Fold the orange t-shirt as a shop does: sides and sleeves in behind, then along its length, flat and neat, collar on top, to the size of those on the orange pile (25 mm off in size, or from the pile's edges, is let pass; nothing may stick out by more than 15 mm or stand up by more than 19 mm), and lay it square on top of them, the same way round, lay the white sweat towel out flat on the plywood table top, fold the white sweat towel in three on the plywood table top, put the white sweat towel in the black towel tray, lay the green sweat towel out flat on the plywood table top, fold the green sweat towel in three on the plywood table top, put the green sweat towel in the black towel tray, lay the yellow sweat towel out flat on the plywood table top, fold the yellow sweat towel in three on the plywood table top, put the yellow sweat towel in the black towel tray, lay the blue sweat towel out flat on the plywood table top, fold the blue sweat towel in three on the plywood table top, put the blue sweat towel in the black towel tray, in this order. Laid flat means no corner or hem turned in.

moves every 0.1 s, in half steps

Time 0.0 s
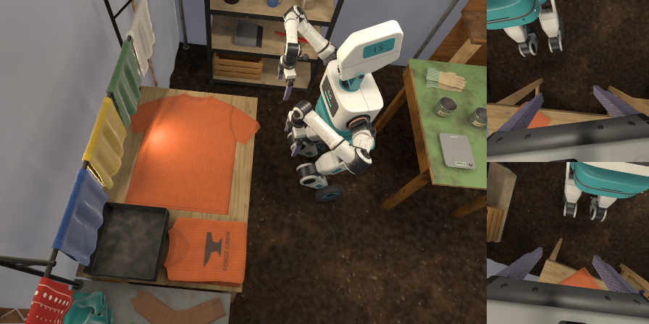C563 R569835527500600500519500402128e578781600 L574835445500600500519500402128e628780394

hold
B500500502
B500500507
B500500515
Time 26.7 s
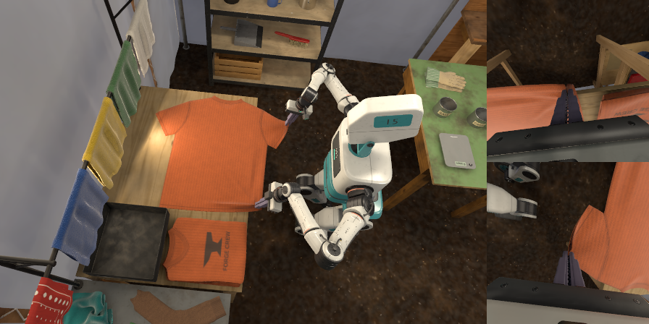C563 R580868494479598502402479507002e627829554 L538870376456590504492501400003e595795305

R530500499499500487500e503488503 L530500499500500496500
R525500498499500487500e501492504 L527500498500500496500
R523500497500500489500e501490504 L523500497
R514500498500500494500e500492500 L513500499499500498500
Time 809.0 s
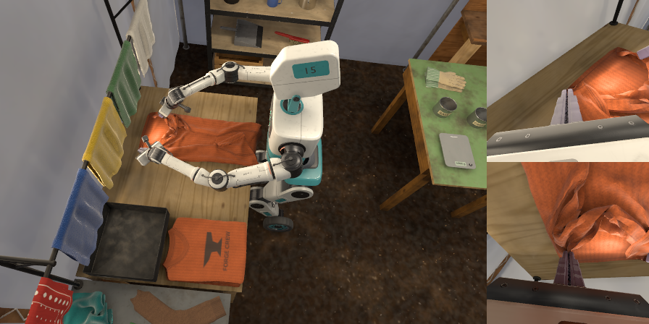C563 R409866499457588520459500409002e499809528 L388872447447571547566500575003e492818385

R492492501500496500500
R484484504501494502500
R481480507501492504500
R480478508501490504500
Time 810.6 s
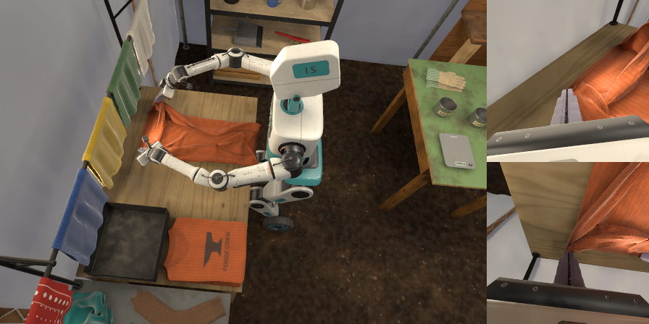C563 R403854515445583504494500400002e505807550 L388872447447571547566500575003e492818385

R510502524500486500500
R511504522500486500500
R510506520500488500500
R509508516500490500500
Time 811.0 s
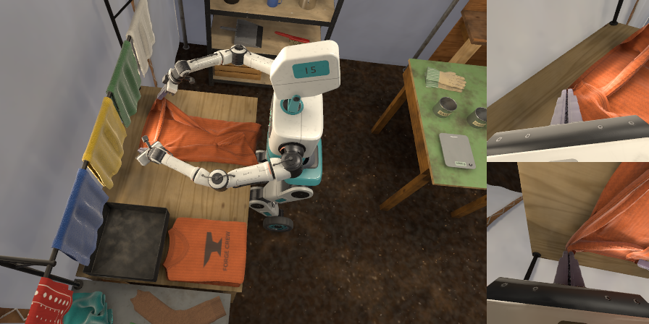C563 R406855520444583498504500400002e509808556 L388872447447571547566500575003e492818385

R503504507500494500500
hold
R500500500
hold
hold
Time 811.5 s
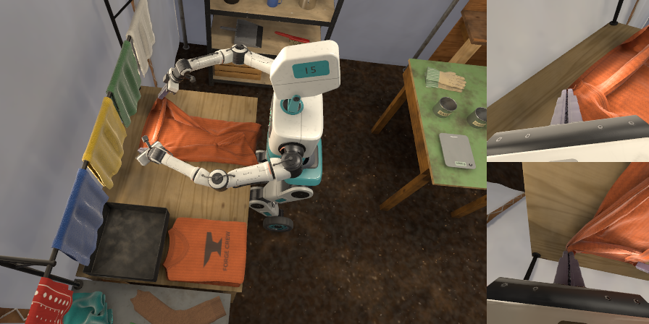C563 R406855521445583496506500400002e510808558 L388872447447571547566500575003e492817385

hold
hold
hold
hold
L500500500500500500519
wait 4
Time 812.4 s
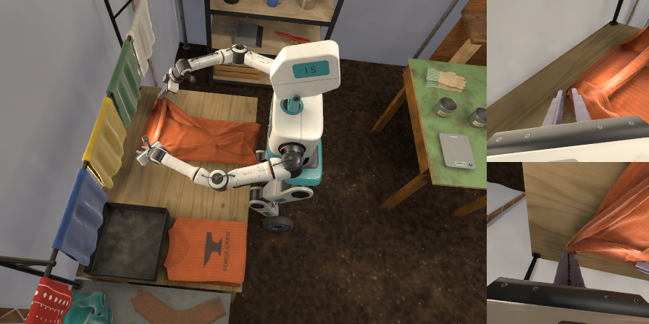C563 R406855521445583496506500400002e510808558 L388872447447571547566500575022e492818385

hold
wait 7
L504492494
L508484488
L512478487
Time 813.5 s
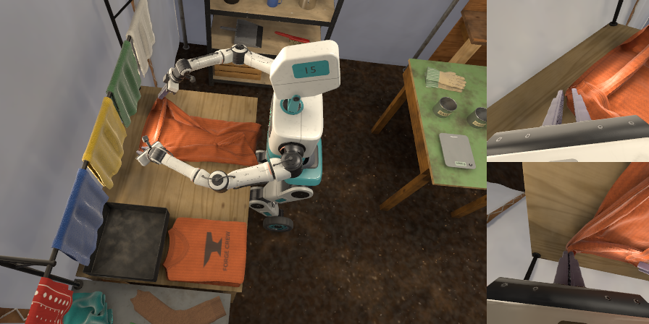C563 R406855521445583496507500400002e510808558 L389870446447571547566500575022e492817382

L515478490500500500503
L517478493500502500500
L519480499499504498506
L521480509499508498500
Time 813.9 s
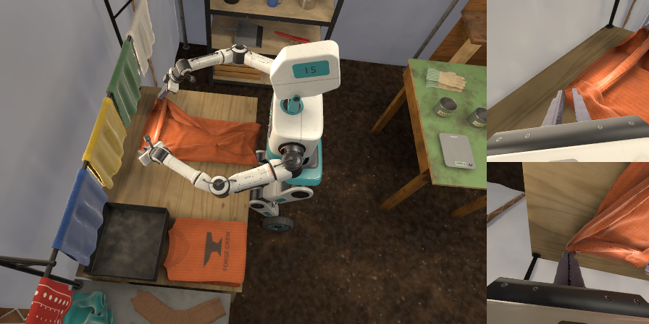C563 R406855521445583496506500400002e510808558 L392865444447571547567500574028e493815376

L525480520499510496500
L527480530497512497500
L528482536497512497505
L525486542497512497500
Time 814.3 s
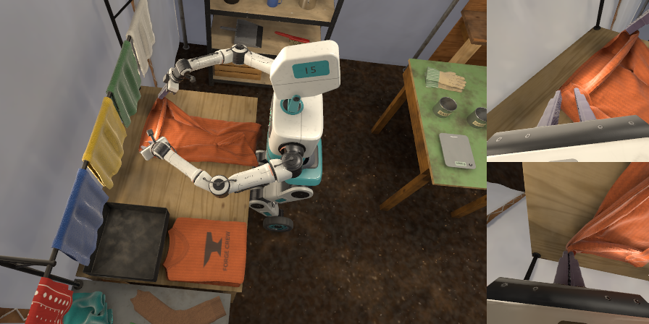C563 R406855521445583496506500400002e510808558 L398861450453573550573500569033e493813376

L524490542499512496500
L516496541499512498500
L510500535499510498503
L509506533500510500500
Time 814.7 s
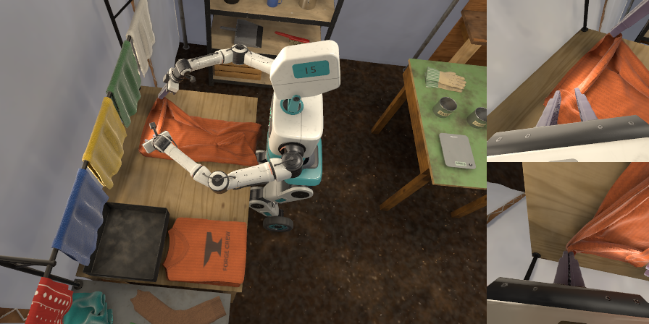C563 R406855521445583496506500400002e510808558 L401860459458574553578500562036e492812381

L508514529500508500500
L505520528500508500500
L503520525500506500500
L503520523500506500500
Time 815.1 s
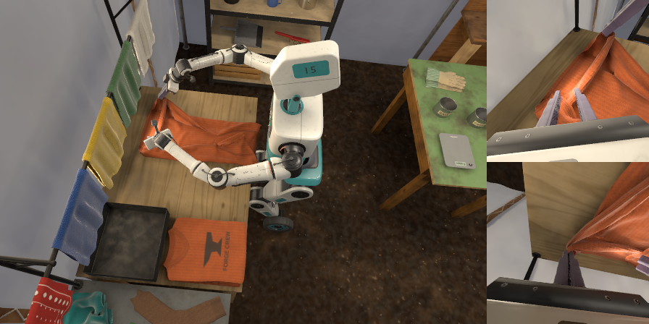C563 R406855521445583496506500400002e510808558 L403864465462574555582500557036e491814386

L501518519500504500503
L501510513
L501504502
hold
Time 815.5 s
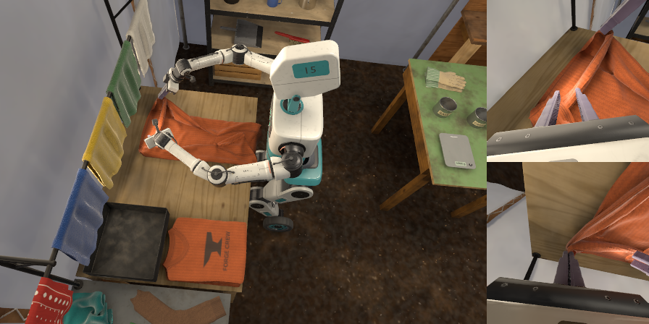C563 R406855521445583496506500400002e510808558 L403866467463574556583500556039e491815388

hold
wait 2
L498508505
L497518510
L496526512500502500500
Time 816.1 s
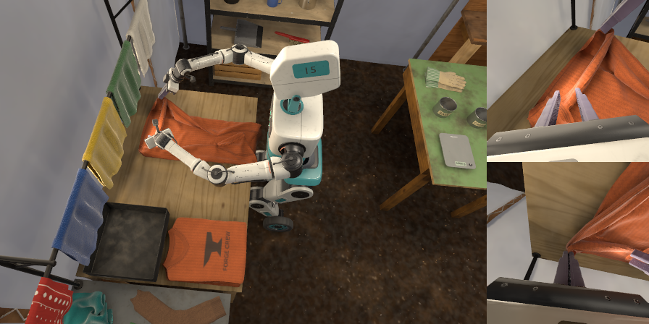C563 R406855521445583496506500400002e510808558 L403868468463574556583500556039e491816390

L496528512
L496524512
L497520510
L498512505
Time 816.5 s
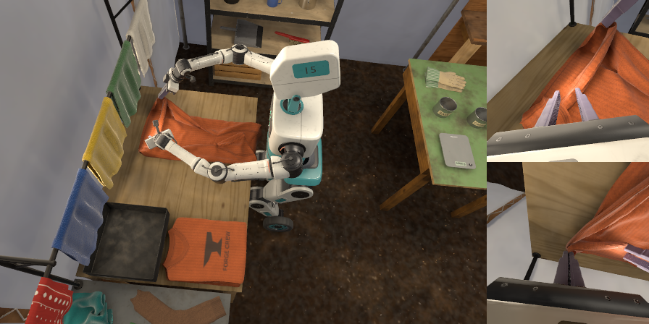C563 R406855521445583496506500400002e510808558 L402873471463574556583500555039e491818394

L499506503498500501497
L500502500498500501496
L500502500500500500509
hold
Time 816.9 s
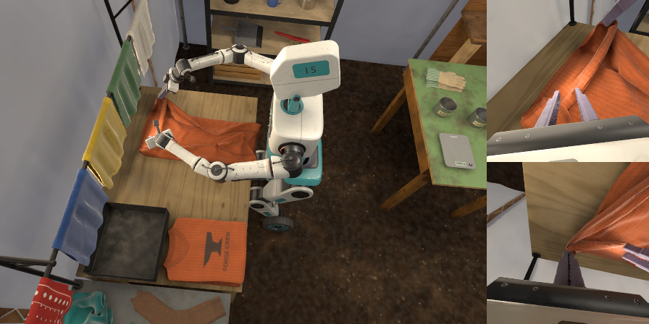C563 R406855521445583496506500400002e510808558 L402873471463574556583500555036e491818395

hold
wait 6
L500504500500500500494
L501504502
L503502503498500501490
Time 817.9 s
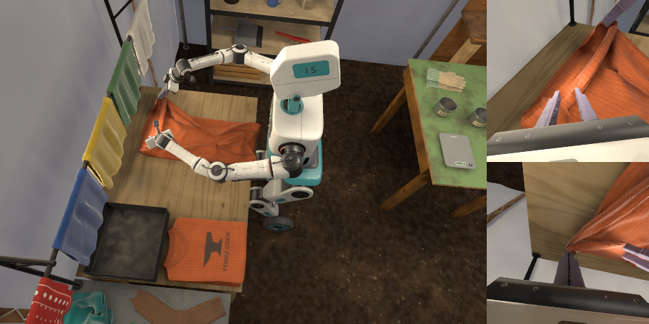C563 R406855521445583496506500400002e510808558 L402874471463574556583500555038e491818394

L506502504
L506504504500500500490
L503504503500500500493
L504502505500500500490
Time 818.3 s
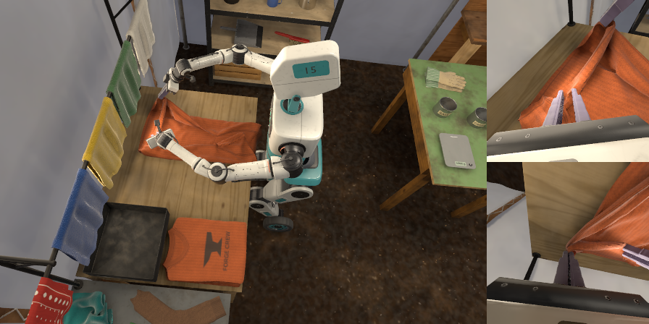C563 R406855521445583496506500400002e510808558 L403874472463574556583500555021e491818393

L503502503
L503504503500500500493
L506504504
L506502504499500498497
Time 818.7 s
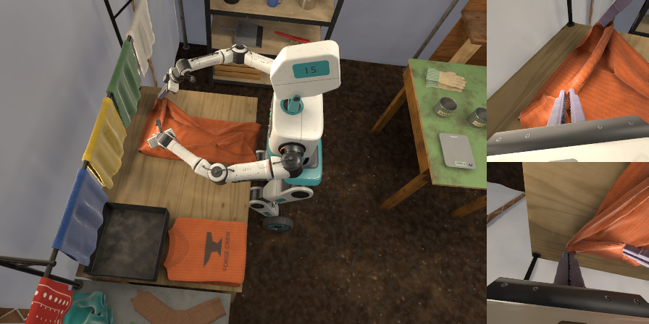C563 R406855521445583496506500400002e510808558 L404873472462574556583500555011e491818392

hold
L503504503500500500495
L506504504
hold
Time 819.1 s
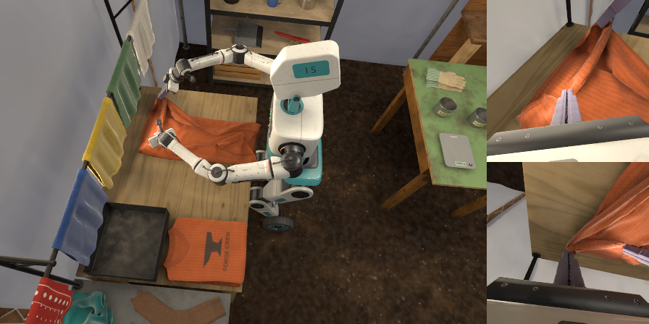C563 R406855521445583496506500400002e510808558 L405873473463574556583500555002e491818392

L503504503
hold
hold
hold
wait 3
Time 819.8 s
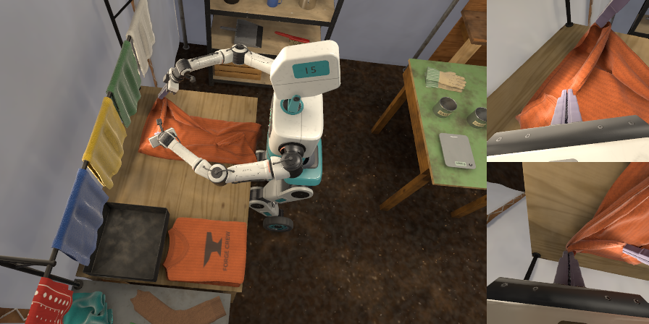C563 R406855521445583496506500400002e510808558 L405873473462574556583500556002e491818392

L494498500497498499500
L487492499497494499500
L482484499500492500500
L480480499500492500500
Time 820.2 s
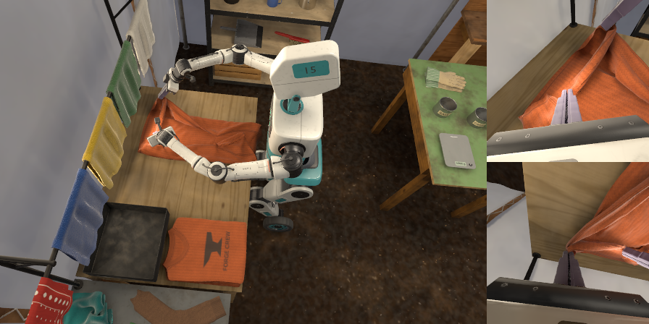C563 R406855521445583496506500400002e510808558 L403872473461575554581500559002e491817394

L480480499500492500500
L483484500500492500500
hold
hold
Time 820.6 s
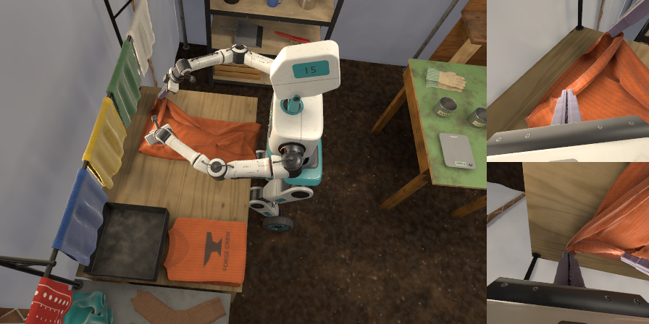C563 R406855521445583496506500400002e510808558 L400869473459575552578500562002e490815396

hold
hold
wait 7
R496500500500498500500 L489500500501492504500
R491500499499496503500 L478500498504484505500
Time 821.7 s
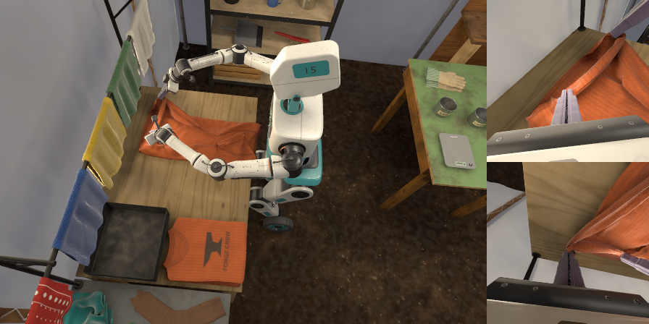C563 R406855521445583496507500400002e510808557 L399869473457574551577500564002e490815396

R488500496499494503500 L472500500506478504500
R488500496500494504500 L470502501507476506500
R487498494500494504500 L468504502505476507500
R486498493 L470508501502478506500
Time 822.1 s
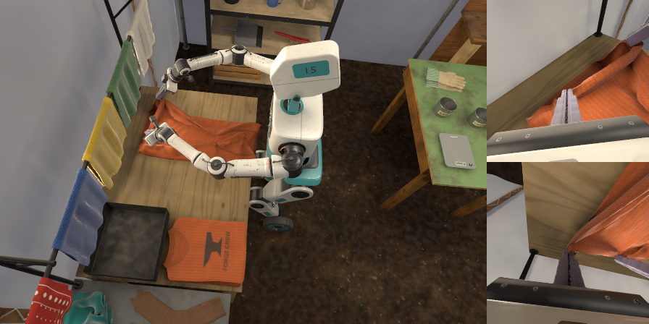C563 R403855520443582493511500401002e509809557 L392870473445570546564500577002e490815398

R487498490501496502500 L475510502502480506500
R490498491501496502500 L481512501501484504500
L490508502
hold
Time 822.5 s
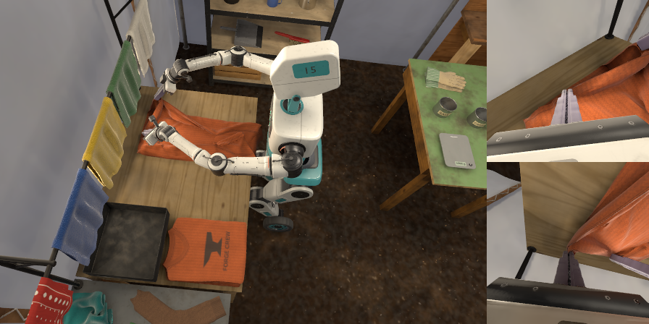C563 R401855518442581492513500401002e508809555 L389871473440568541557501582002e491816403

hold
R500500500
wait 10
R497498493501498502500 L498502501
R491496484499496503500 L498502501503498501500
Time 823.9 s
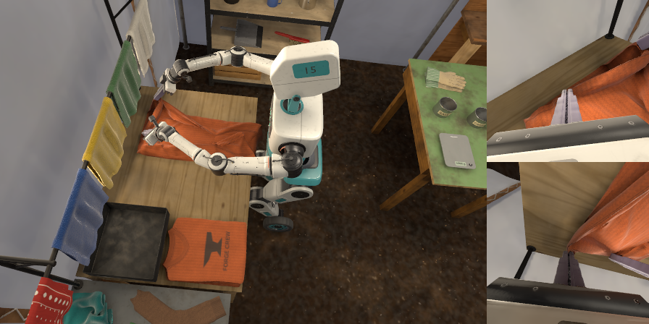C563 R401854517442581492514500401002e508809555 L389872473440568541557500582002e491816403

R488496477 L498502501
R490496474499498503500 L497504499
R489494472500498504500 L498504501
R488496475500496504500 L498504501
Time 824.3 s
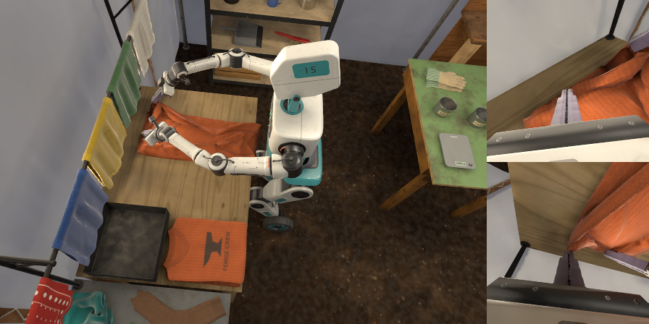C563 R398853512440579490516500401002e506809551 L388872474439568541556500583002e491816403

R488496477 L498504501
R493496481501498502500
R496498489501498502500
hold
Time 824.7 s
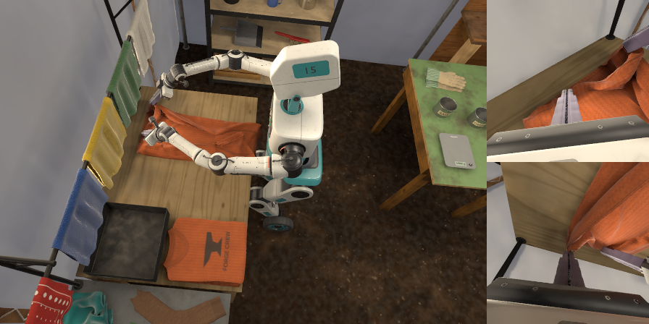C563 R397853508439579490517500401002e505809548 L388872473439568541556500583002e491816404

L498502501
hold
hold
L500498500500500500518
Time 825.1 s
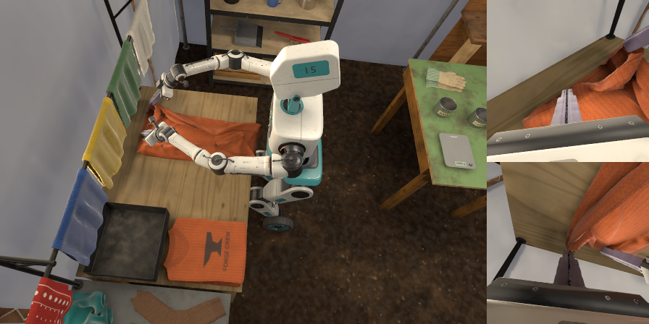C563 R397853508439579489517500402002e505809548 L388873474439568541556500583002e491817404

hold
hold
hold
hold
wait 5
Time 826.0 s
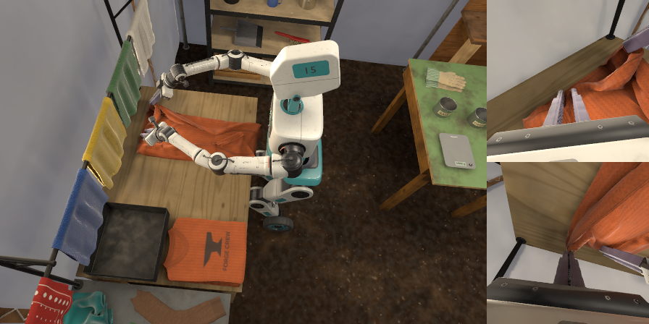C563 R397853508439579489517500402002e505809548 L388872474439568541556500583020e491816404

R498502494 L503492497
R496504489 L508484493
R494504485499498503500 L511478489
R494506485 L512478487500500500504
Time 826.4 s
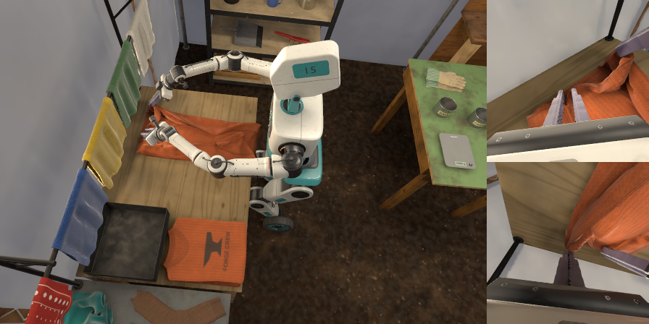C563 R396854506439578489518500402002e504809547 L390869472439568541556500583020e490815400

R494508485499498503500 L512478487499502498500
R496508484499498503500 L512480482499502498508
R496510484 L513482478
R495512483499498503500 L514482471500502500504
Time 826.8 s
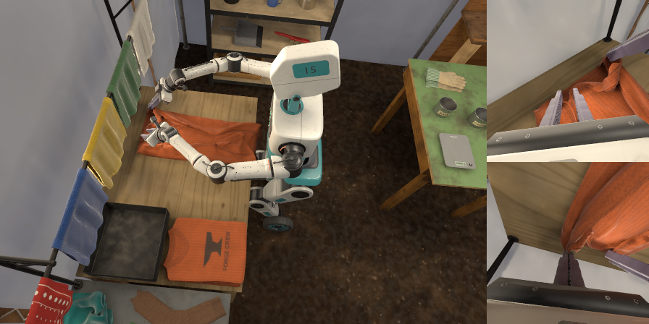C563 R395856503438577487519499402002e504810545 L393865468440568542557500582032e490813392

R493512481500498504500 L513482467499504498500
R493512481 L511480463499504498504
R493514481500500504500 L512482461499504498500
R494516481e496500491 L511488459499504498504
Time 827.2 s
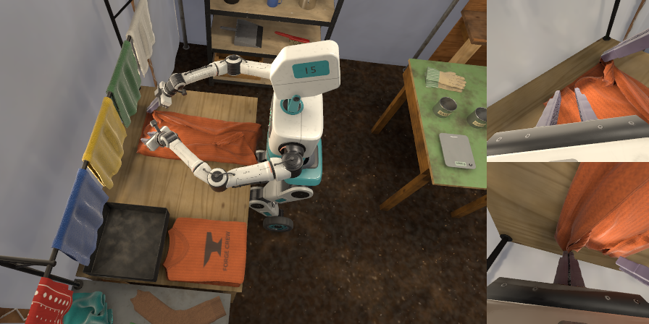C563 R393859499435575487519500402002e503812543 L395861459442569543559500581040e491811382

R494516481499498503500e496502489 L508492460
R493516481499498503500 L503494460500504500506
R494520481 L501498461499504498500
R494520479500500504500 L500502463499504498505
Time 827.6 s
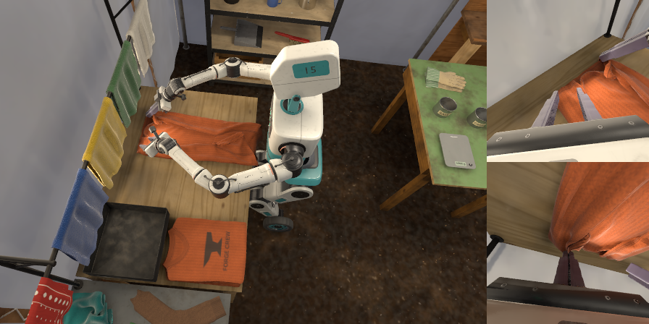C563 R392863494434574486520499402002e503814540 L396860451443570544561500579051e493811375

R494520479 L499500466
R494522479 L500502468499502498504
R494522481501500502500 L498502468
R495520483 L497502471499502498503
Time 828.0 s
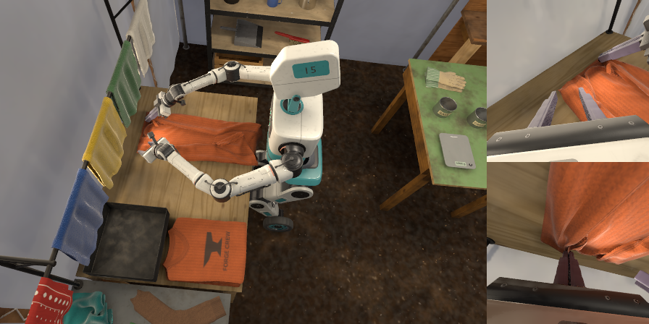C563 R391867490433573486520500402002e502816536 L396860444445570545562500578058e495811371

R496518484499498503500 L498500473
R495514487 L500500478500502500500
R497508493 L499502487
hold
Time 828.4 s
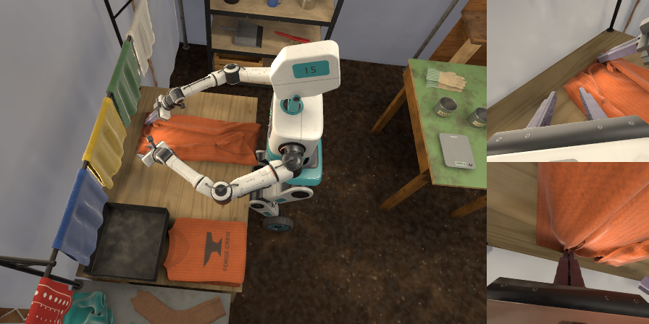C563 R390870488432572486520500402002e502818533 L396860440445570545563500577058e496811368

R500502500
hold
hold
hold
L499500509498498501497
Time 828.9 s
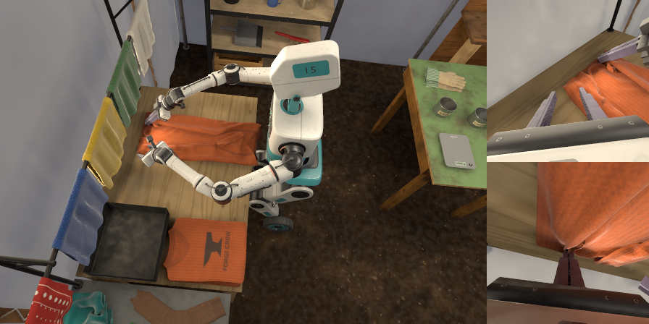C563 R390870488432572486520500402002e502818533 L396860440445570545563500577058e496811368

L499500518498496501495
R501498502 L497500525500494500500e493492516
L495500526500494500500e492488518
R501496504500498500500 L493500526500492500497
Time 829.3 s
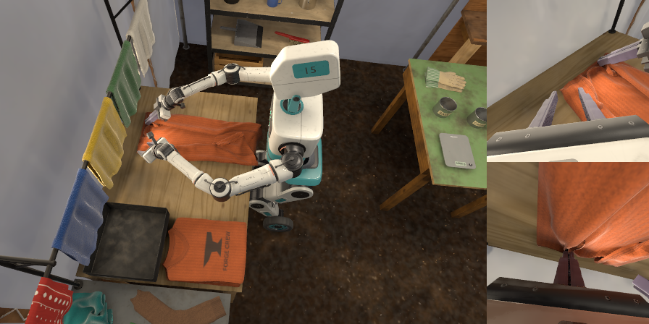C563 R390870488432572486520500402002e502818533 L395860445443571543560500580053e494810372

R501494504 L494502528500492500493
R502492506 L495502530500492500500
R503490507500498500500 L493502531500490500496
R503490512 L493504531500490500500
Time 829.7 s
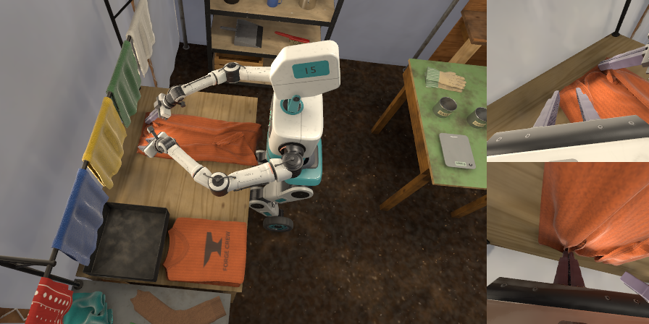C563 R391868489433572485522500402002e502817535 L394861451441571539555500584042e492809378

R503490512502498499500 L493506531500490500496
R504488509 L490506530500490500500
R504486511499498498500 L490506530500490500500
R507484517499496498500 L492510527498486501500
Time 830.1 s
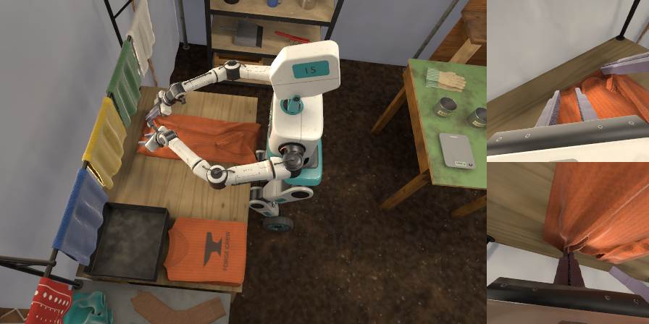C563 R391865492433573484523500403002e503816538 L392862458438571534549500587038e490809386

R507482519501496497500 L492514527498484501495
R509480522500496496500 L492518527500482500500
R512480523500496496500 L491524521500484500500
R512480523500496496500 L492524516500488500500
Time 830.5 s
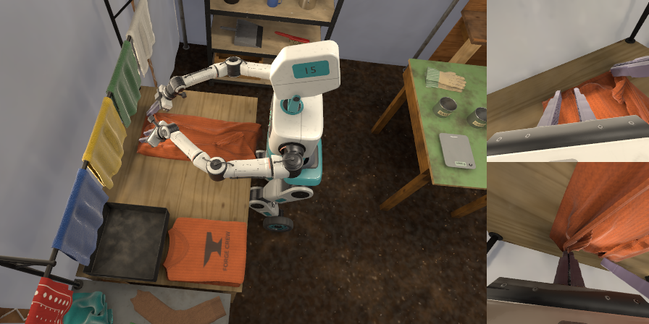C563 R393861496435574483526500403002e504814543 L390866463435571526537500593033e490810396

R509482522 L489522511500490500500
R507484519501498497500 L490522508
R507486519e505486517 L491522506
R507488517501500497500 L491520504
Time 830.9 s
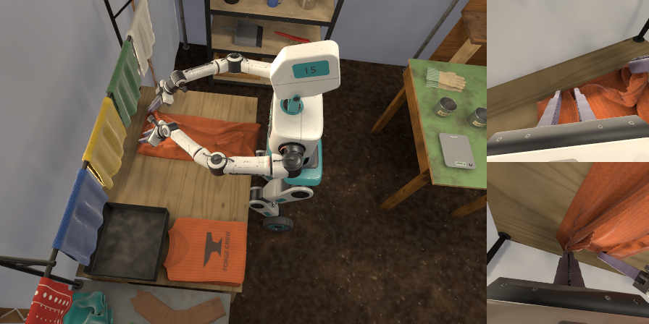C563 R395858501437576482527500404002e505812547 L388871465434571523533500594033e490812402

R506490515 L493516503500500500497
R504494509 L496510501500500500496
L498504501501500502509
hold
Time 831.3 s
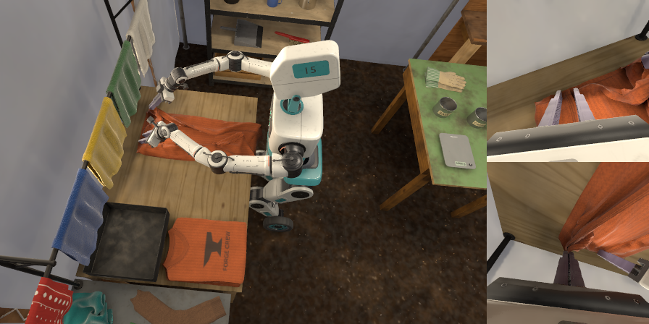C563 R396856503438576483527500404002e505811548 L387873465433571523533500594029e490814404

L499500498500500500500
L500500500
hold
hold
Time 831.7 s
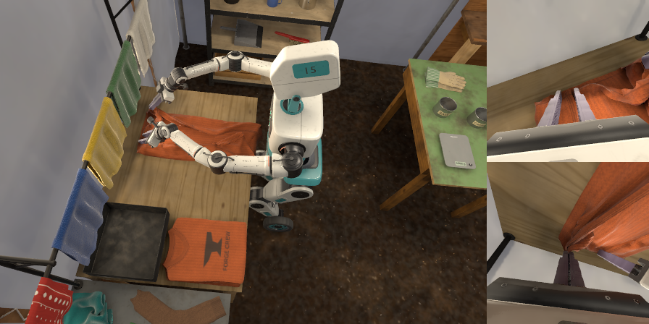C563 R396856503438576483527500404002e505811548 L387873465433571523533500594032e490814404

hold
L500500500500500500494
hold
L501500502
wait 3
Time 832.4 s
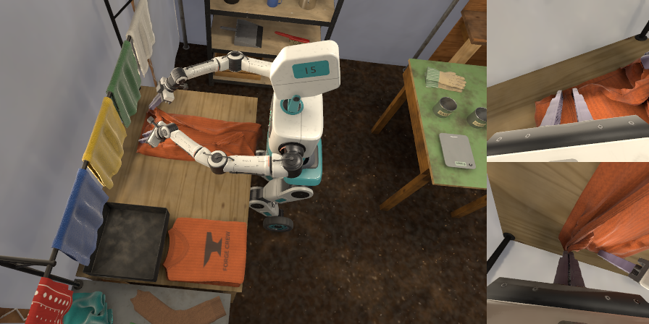C563 R396856503438576483527500404002e505811548 L387873466433571523533500594026e490814404

L500500500500500500495
hold
hold
hold
L500500500500500500495
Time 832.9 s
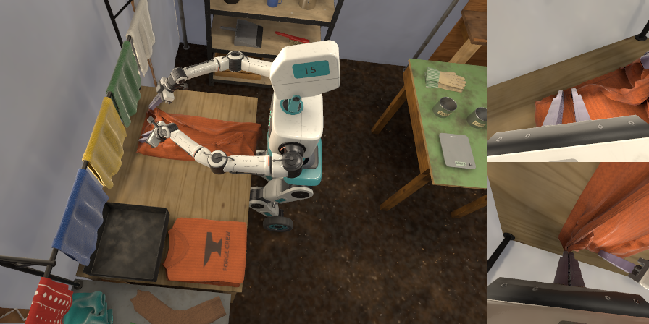C563 R396856503438576483527500404002e505811548 L387873466433571523533500594021e490814404

L501500502
hold
hold
L500500500500500500494
L501500502
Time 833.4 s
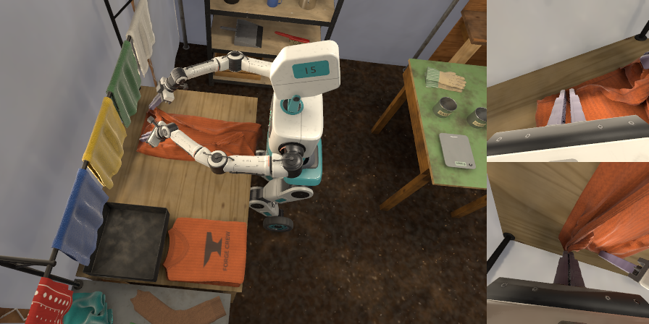C563 R396856503438576483527500404002e505811548 L387873466433571523533500594010e490814404

L501500502500500500497
hold
L501502502500500500495
hold
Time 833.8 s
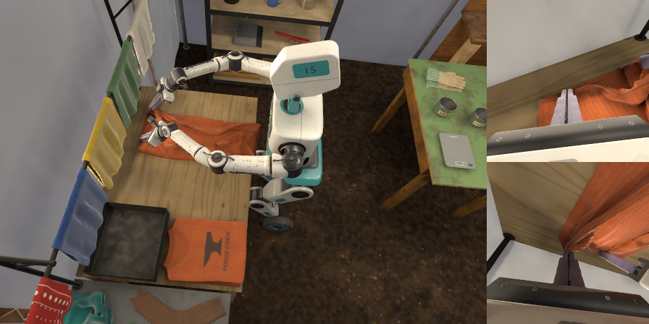C563 R396856503438576483527500404002e505811548 L387873466433571523533500594003e490814405

hold
hold
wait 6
L500494496
L501488491499502498500
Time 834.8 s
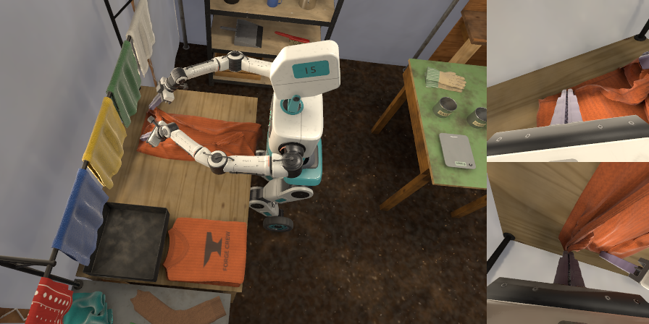C563 R396856503438576483527500404002e505811548 L387872466433571523533501594003e490814404

L501484487
L503480486501502497500
L501478482501502497500
L503478481499502496500
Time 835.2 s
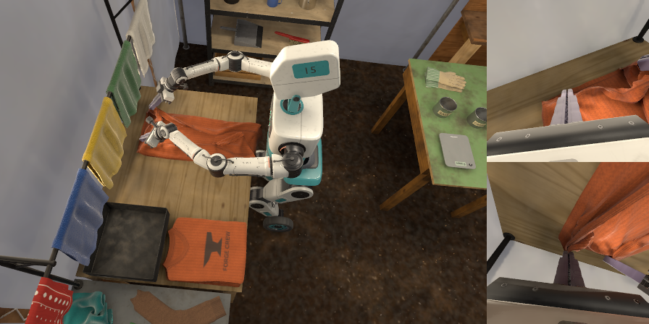C563 R396856503438576483527500404002e505811548 L388868462435572524535500594003e490811400

L503480481499502496500
L502480484
L500482485499502498500
L502486488
